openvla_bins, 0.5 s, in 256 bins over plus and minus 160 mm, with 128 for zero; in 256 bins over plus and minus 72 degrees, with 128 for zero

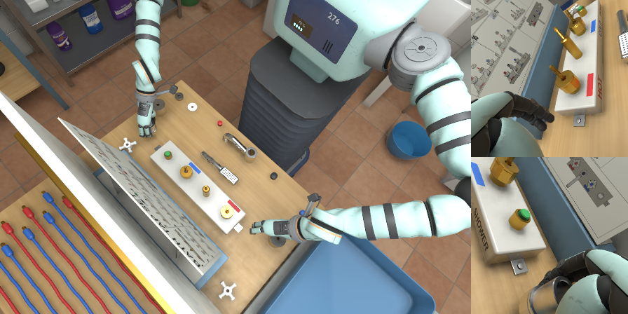R -288 -95 920, -8 38 92, -26 88 -38, 29, tips 12 17 104, 20 59 105, 5 58 105. L 93 206 769, -8 38 92, 100 2 7, 67, tips 13 1 105, 20 -79 106, 5 -79 106. Base. Camera 881, 9 -38 -92

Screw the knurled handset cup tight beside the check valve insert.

175 175 79 128 128 128 43 129 132 126 128 126 128 128 127 127 157 152 151 131 113 95 213 128 128 128 128 128 128 128 128 128 128 128 128
